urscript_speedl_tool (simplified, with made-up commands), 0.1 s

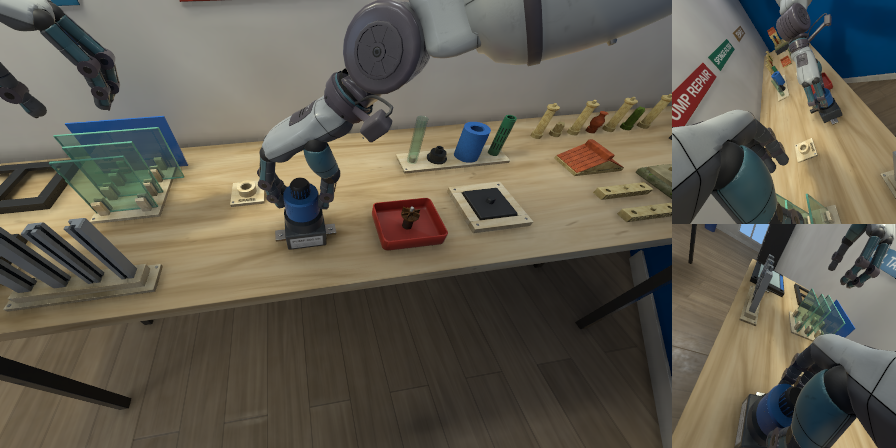R -58 323 339, 1 100 0, -98 1 19, 49, tips 20 22 153, 31 93 155, 6 90 154. L -386 181 395, 0 100 0, -93 -1 -36, 64, tips 21 -16 153, 30 -100 155, 5 -100 155. Camera 1266, 0 75 66, 100 0 0

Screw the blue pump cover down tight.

right: speedl(in_tool([-0.001, 0.002, 0.010, 0.01, 0.01, 0.48]), a=5)
right: rq_move(183)
right: set_thumb([0.000, 0.000, 0.000])
right: set_index([0.000, 0.000, 0.000])
right: set_middle([0.000, 0.000, 0.000])
left: speedl(in_tool([0.000, 0.001, 0.000, 0.00, 0.00, 0.00]), a=5)
left: rq_move(118)
left: set_thumb([0.000, 0.000, 0.000])
left: set_index([0.000, 0.000, 0.000])
left: set_middle([0.000, 0.000, 0.000])
